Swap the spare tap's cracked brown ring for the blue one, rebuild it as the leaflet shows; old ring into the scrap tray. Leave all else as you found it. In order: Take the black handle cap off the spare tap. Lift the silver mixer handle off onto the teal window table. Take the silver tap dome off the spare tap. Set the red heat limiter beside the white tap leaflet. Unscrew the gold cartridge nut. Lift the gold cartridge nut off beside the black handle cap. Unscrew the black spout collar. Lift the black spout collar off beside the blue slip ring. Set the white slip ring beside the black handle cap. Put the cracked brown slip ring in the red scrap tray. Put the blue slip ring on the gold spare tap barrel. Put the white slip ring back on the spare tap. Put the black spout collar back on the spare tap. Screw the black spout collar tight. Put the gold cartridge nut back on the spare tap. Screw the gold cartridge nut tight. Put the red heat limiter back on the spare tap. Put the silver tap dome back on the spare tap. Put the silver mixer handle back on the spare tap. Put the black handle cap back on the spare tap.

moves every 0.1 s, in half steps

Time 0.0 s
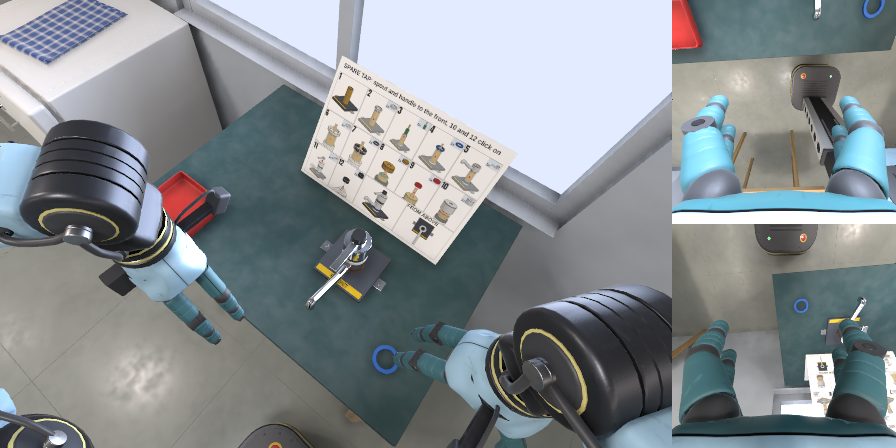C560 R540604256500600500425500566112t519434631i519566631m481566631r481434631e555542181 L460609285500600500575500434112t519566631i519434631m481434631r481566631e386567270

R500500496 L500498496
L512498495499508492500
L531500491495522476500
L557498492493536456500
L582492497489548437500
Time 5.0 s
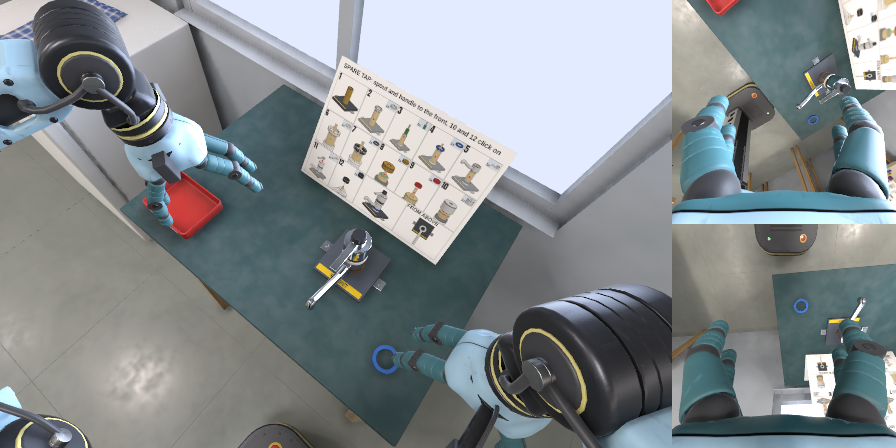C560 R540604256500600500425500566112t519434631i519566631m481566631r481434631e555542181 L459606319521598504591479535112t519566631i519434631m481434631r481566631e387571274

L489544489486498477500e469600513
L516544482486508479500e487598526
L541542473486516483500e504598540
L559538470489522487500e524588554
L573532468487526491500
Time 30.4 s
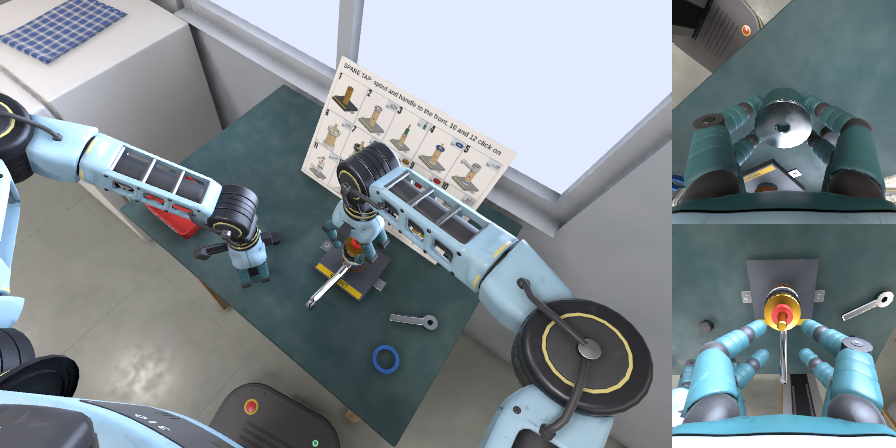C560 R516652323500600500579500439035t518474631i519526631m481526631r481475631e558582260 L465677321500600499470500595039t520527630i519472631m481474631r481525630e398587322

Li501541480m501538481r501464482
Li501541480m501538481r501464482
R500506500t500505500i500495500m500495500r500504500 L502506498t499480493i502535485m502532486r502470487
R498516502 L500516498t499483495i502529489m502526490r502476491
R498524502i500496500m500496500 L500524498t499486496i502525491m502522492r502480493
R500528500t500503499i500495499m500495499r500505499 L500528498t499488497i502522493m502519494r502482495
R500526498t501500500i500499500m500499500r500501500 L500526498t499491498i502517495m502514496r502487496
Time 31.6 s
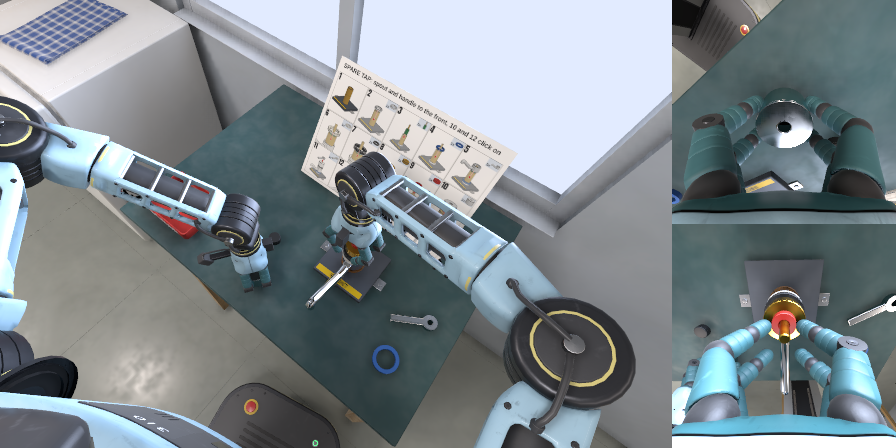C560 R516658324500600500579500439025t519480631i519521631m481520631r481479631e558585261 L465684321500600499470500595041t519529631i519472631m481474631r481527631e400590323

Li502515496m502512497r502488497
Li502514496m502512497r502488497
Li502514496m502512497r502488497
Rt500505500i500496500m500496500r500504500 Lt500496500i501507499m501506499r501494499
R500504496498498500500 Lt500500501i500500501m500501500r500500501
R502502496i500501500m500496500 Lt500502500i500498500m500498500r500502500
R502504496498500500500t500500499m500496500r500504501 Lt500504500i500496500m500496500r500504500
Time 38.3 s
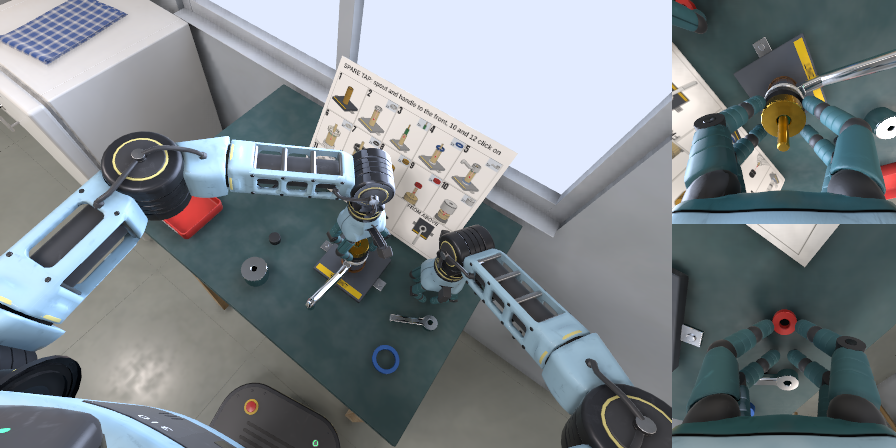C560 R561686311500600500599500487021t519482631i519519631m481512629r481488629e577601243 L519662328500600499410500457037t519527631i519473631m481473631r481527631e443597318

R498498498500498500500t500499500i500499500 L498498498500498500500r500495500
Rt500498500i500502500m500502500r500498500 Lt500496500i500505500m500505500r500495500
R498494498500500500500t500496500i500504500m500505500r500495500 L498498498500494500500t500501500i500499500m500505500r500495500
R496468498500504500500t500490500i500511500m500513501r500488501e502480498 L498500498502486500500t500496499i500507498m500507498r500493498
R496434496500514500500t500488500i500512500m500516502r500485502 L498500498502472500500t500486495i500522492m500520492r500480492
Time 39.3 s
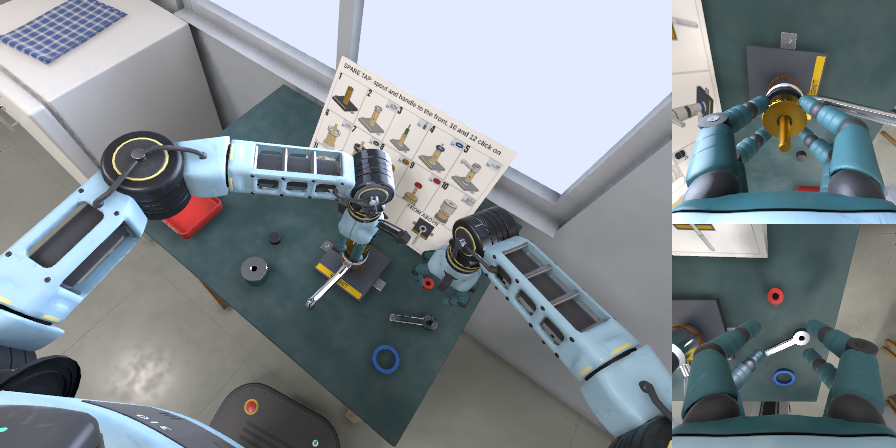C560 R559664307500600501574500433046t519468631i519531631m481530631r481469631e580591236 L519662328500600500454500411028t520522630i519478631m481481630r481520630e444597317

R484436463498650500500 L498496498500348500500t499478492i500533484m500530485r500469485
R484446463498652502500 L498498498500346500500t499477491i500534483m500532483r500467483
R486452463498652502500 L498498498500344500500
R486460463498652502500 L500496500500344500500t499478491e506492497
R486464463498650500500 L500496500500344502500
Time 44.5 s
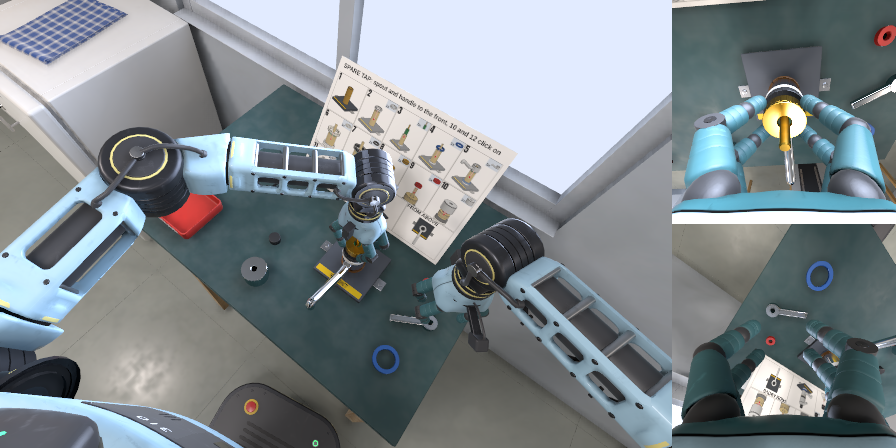C560 R553647291500600500400500496046t519468631i519531631m481531631r481469631e584579222 L519662328500600500566500425034t520524630i519474631m481477631r481524630e444595317

L498498500500656498500
L498498500500656498500
L498498500500656498500r500497500
L496500500500656500500
L498500498500652500500
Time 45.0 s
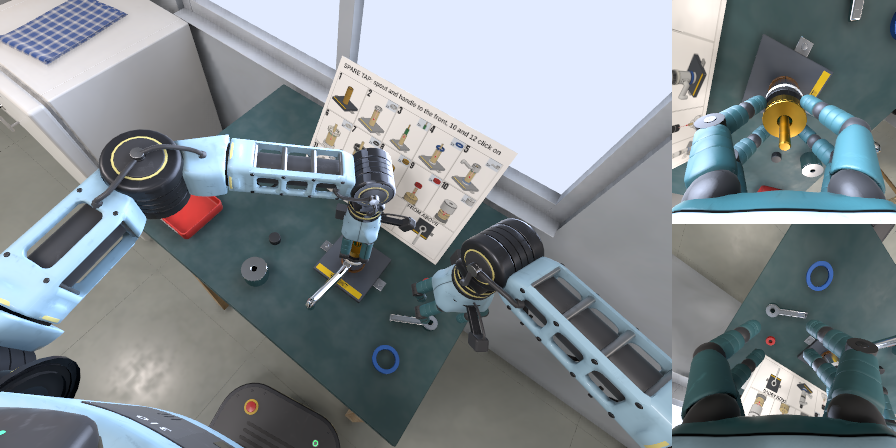C560 R553647291500600500400500496046t519468631i519531631m481531631r481469631e584579222 L519662328500600500468500405034t520524630i519474631m481478631r481524630e444596317

L498500498500638500500m500501499
L498498498500620498500t499500500
L498498498500598498500
L498498498500578498500r500498499
L498498498500552500500
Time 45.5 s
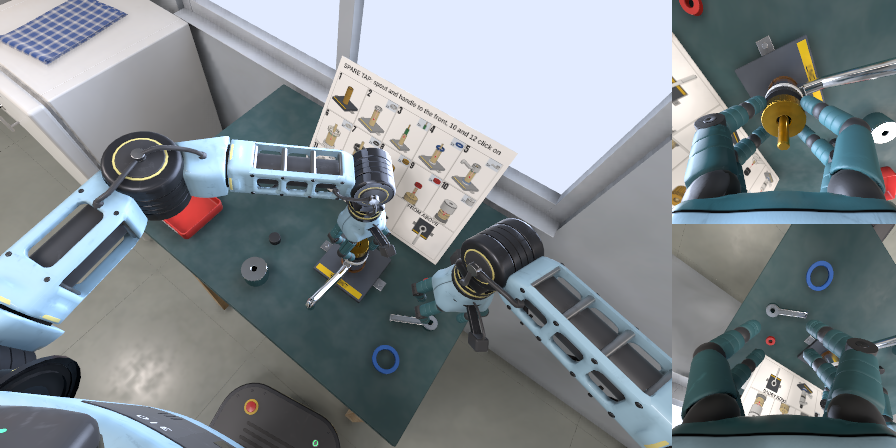C560 R553647291500600500400500496046t519468631i519531631m481531631r481469631e584579222 L519662328500600500410500456034t519524630i519474631m481477630r481523630e443597318

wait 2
Lt501500500
hold
Lm500500501
Lt499497501i500504500m500498501r500501501
L498500498500498500500r500502501
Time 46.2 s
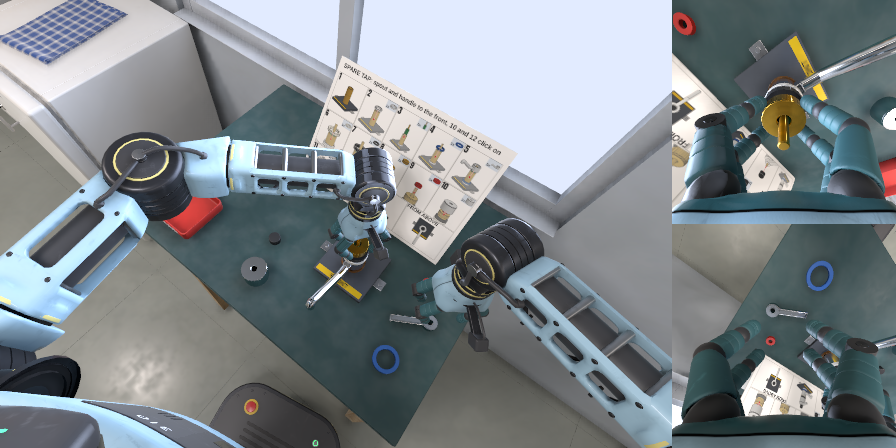C560 R553647291500600500400500496046t519468631i519531631m481531631r481469631e584579222 L519662328500600499406500467033t520524631i519475631m481476631r481523630e444597317

L498500498500490500500t498501501
L496500498500460500500t499498499i500504499m500506499r500494499
L496500498500426500500t499494498i500508498m500512497r500488497
L496498500500390500500t500492497i500510497m500514496r500487496
L496498500500366500500i500511497r500487496
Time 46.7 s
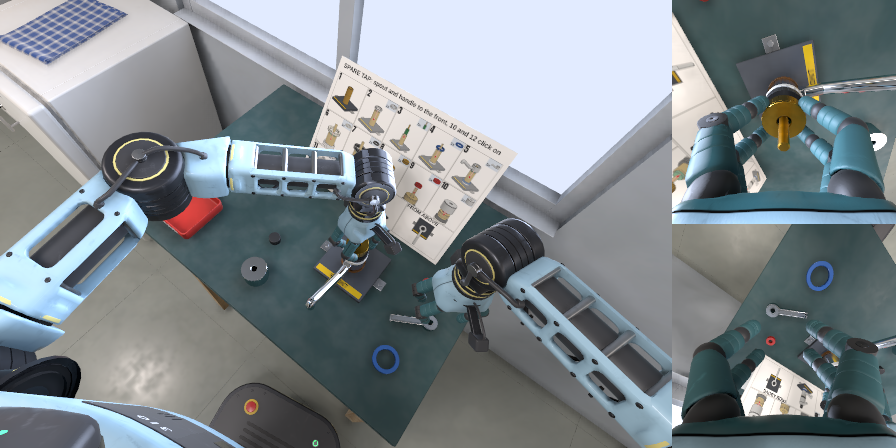C560 R553647291500600500400500496046t519468631i519531631m481531631r481469631e584579222 L519662328500600499425499433029t519522630i519477630m481478631r481522630e444597317

L498498500500354500500t500492497i500513496m500514495r500486495
L498498498500348500500t500491498i500514496m500516495r500484495e502488498
L498498498500344500500i500515495r500483494
L498498498500344500500
L498498500500344502500
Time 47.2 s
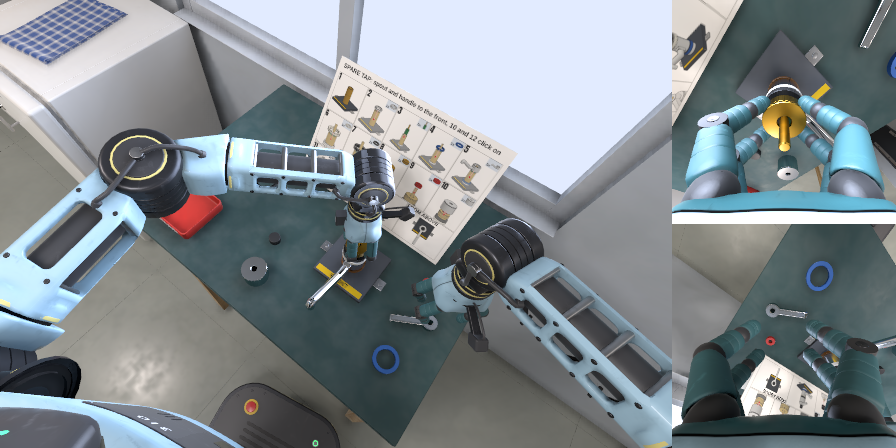C560 R553647291500600500400500496046t519468631i519531631m481531631r481469631e584580222 L519662328500600500518500402028t519522630i519478630m481479630r481522630e444595317

L498498500500344502500
L498498500500344502500
L498498500500344500500
L498498500500344500500
L498498500500344500500
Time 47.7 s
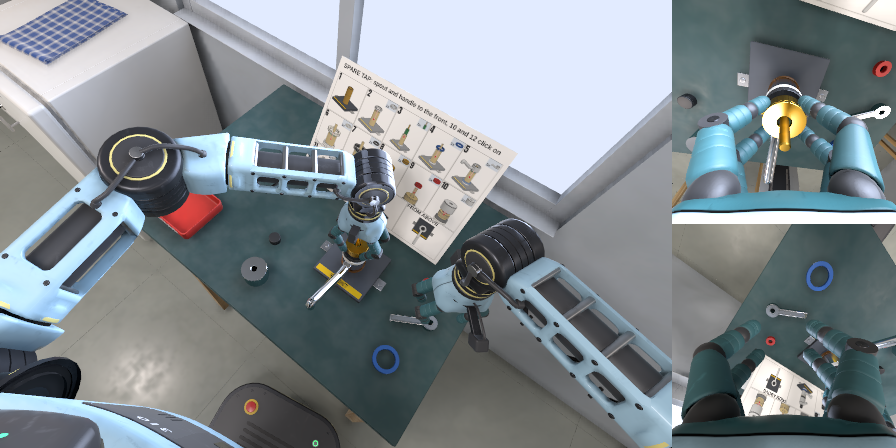C560 R553647291500600500400500496046t519468631i519531631m481531631r481469631e583580222 L519662328500600500594500466028t519522630i519478630m481479631r481522630e444594317

L498498500500344502500
L498498500500344502500
L496498500500344502500
L496498500500344502500
L496498500500344502500i499514496m499516494r499483494
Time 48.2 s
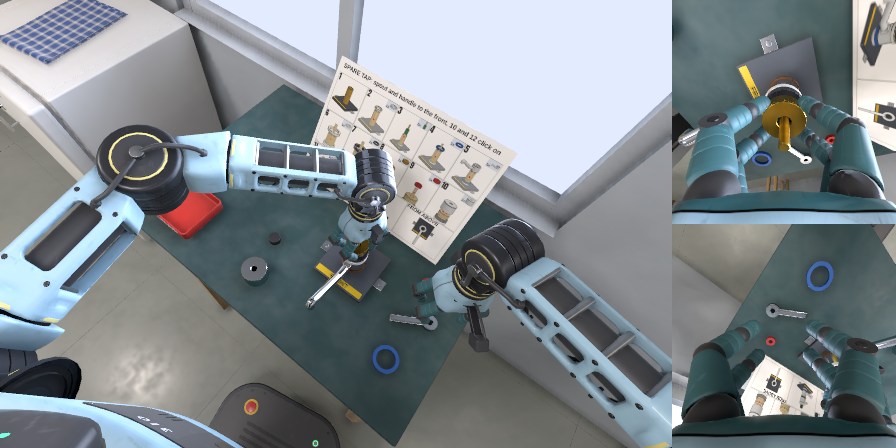C560 R553647291500600500400500496046t519468631i519531631m481531631r481469631e584580222 L519662328500600500577500564028t519522630i519478630m481479631r481521630e444593317

L496498500500344502500
L496498500500344500500
L496498500500344500500
L496498500500344500500
L496498500500344502500i499515495m499517494r499483494
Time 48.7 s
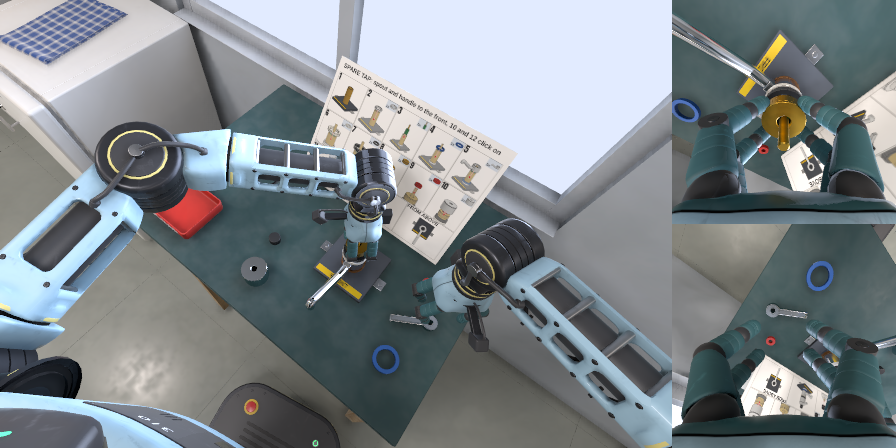C560 R553647291500600500400500496046t519468631i519531631m481531631r481469631e584580222 L519662328500600500484500599028t519521630i519478630m481479631r481521630e445592317

L496498500500344502500e507484493
L496498500500344500500i499515495m499517494r499483494
L496498498500346500500i499515495m499517494r499483494
L496498498500356500500i499515495m499517494r499483494
L496498498500396500500i499515495m499517494r499483494
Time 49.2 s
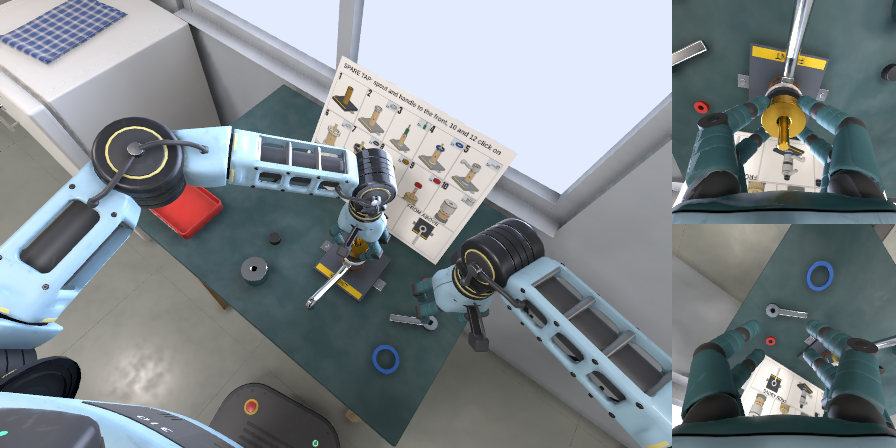C560 R553647291500600500400500496046t519468631i519531631m481531631r481469631e584579222 L519661328500600500408500538028t519521630i519478630m481479631r481521630e445588316

L496498498500438500500i499515495m499517494r499483494
Li499515495m499517494r499483494
Li498515495m499517494r499483494
Li498515495m498517494r498483494
Li498515495m498517494r498483494
Lt500494498i499511497m499513496r499487496
L496498498500502500500t500498499i500504499m500504499r500496499
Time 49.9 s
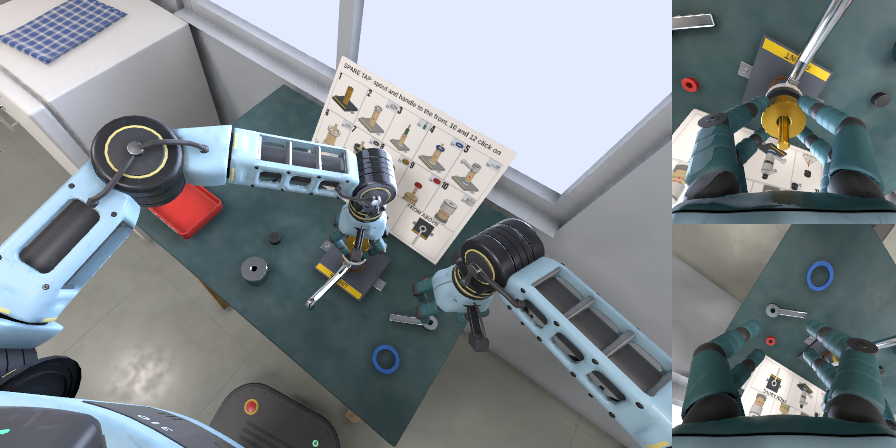C560 R553647291500600500400500496046t519468631i519531631m481531631r481469631e584579222 L519661328500600500402500521028t519521630i519478630m481479631r481521630e445588316

L496498498500510500500t500501500i500499500m500499500r500501500
L496498498500536500500t500503500i500497500m500497500r500503500
L496498498500566500500t500503500
L498498498500602498500
L498500498500628498500r500501500
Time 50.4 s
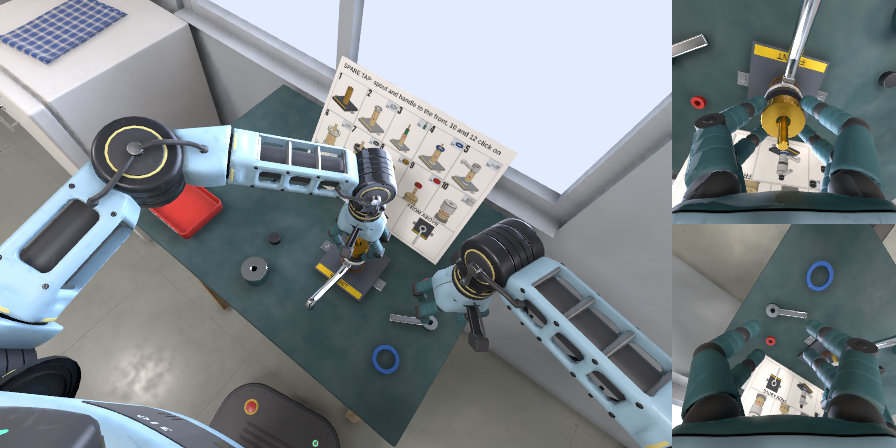C560 R553647291500600500400500496046t519468631i519531631m481531631r481469631e584579222 L519661328500600500412500547035t519525630i519474631m481475631r481524631e445588316

L498500498500644498500
L496500500500652500500
L496498500500654500500
L496498500500656500500
L496498498500656500500
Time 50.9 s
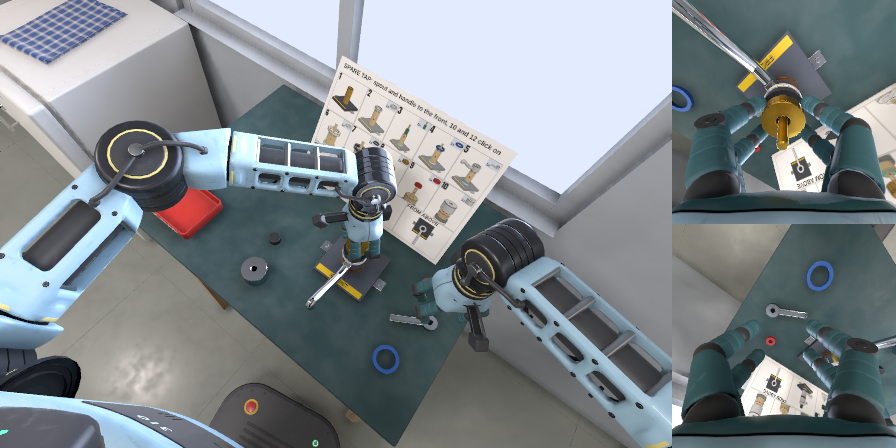C560 R553647291500600500400500496046t519468631i519531631m481531631r481469631e584579222 L519661328500600500491500600035t519525630i519474631m481475631r481525631e445591316

L496500498500656498500
L498500498502656498500
L498500498502656498500
L498498498502656498500
L496498498500656500500
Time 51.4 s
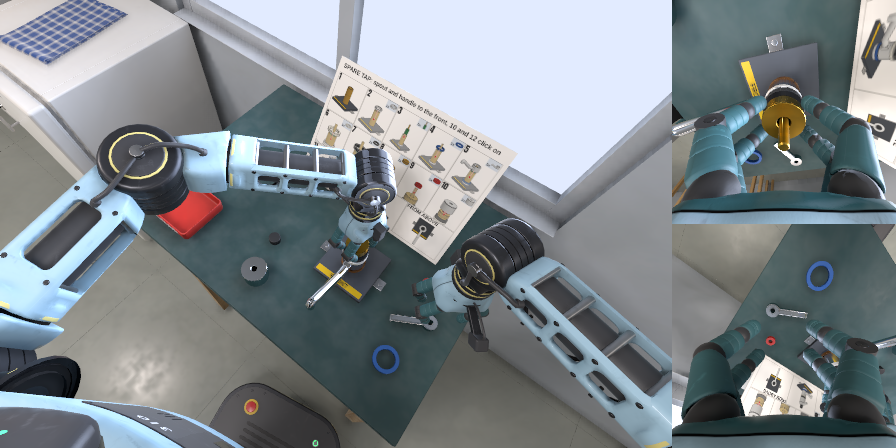C560 R553647291500600500400500496046t519468631i519531631m481531631r481469631e584579222 L519661328500600500582500557035t519525630i519474631m481475631r481525631e444593317

L496498498500656500500
L498498498500656498500
L498500498500656498500
L496500498500656498500
L496498500500656498500
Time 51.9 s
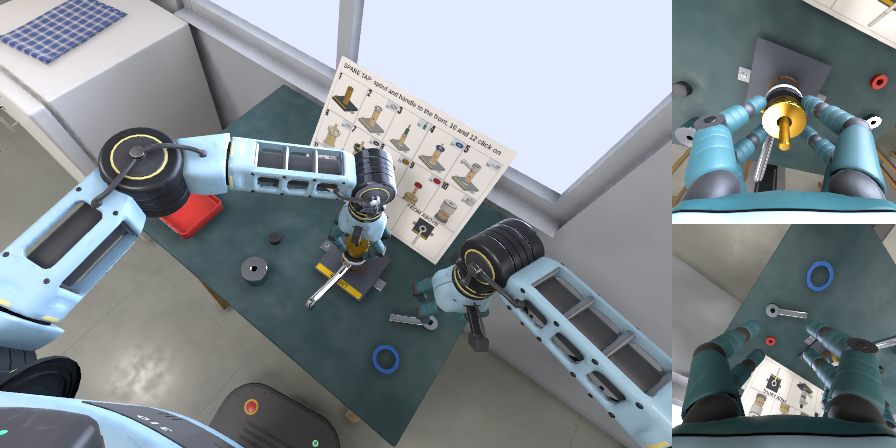C560 R553647291500600500400500496046t519468631i519531631m481531631r481469631e584579222 L519661328500600500591500458035t519525630i519474631m481475631r481525631e444595317

L496498500500656498500m500499500r500501500e502500500
L498498500500654498500
L498498498502654498500
L498498498502656500500
L496500498500656500500t499501501m500499500
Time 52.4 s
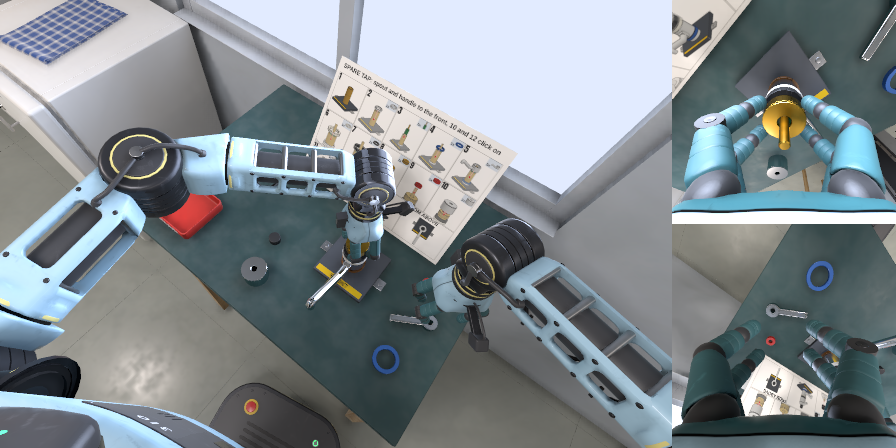C560 R553647291500600500400500496046t519468631i519531631m481531631r481469631e584579222 L519661328500600500510500400035t519525630i519474631m481474631r481526631e443595317

L496500498500656500500i500499500
L496500500500652500500r500501500
L498498500500640498500t500501500
L498498498500622498500
L498498498500600500500
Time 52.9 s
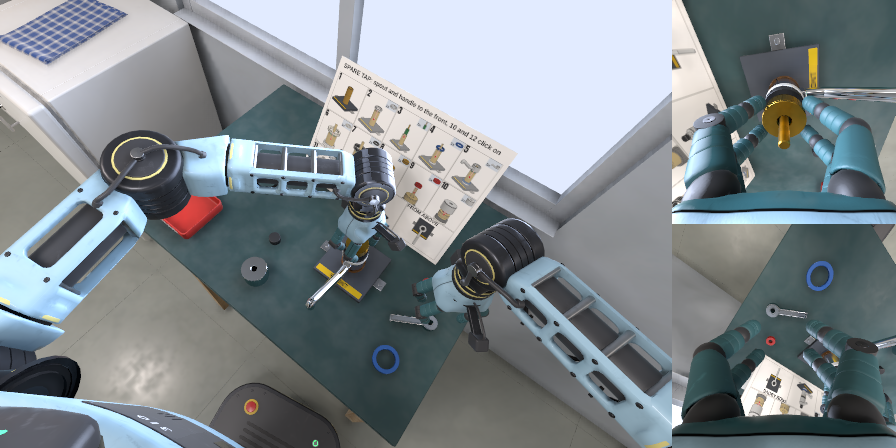C560 R553647291500600500400500496046t519468631i519531631m481531631r481469631e584579222 L519661328500600500423500436037t519527631i519473631m481473631r481527631e443597318

L496500498500580500500
L496500498500552500500
hold
hold
L498498500
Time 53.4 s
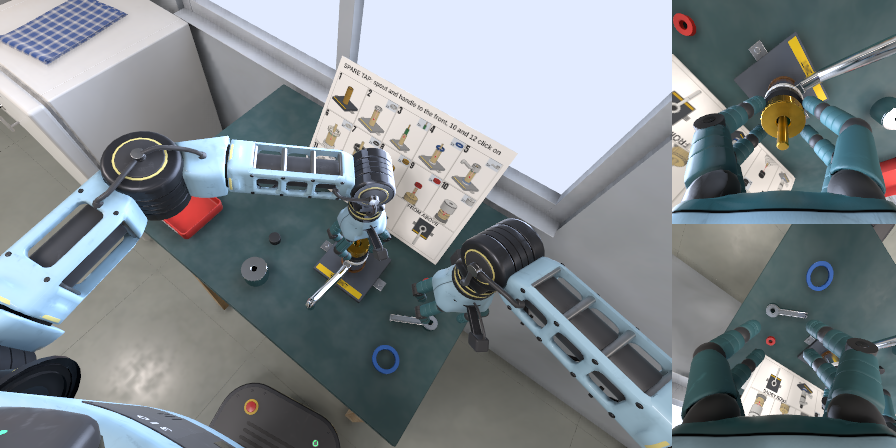C560 R553647291500600500400500496046t519468631i519531631m481531631r481469631e584579222 L519661328500600500405500468038t519527631i519473631m481473631r481527631e443597318

hold
hold
L498498498500498500500t500495500i500504500m500505500r500496500
L496498498500490500500
L496498498500460500500i500504500r500496500
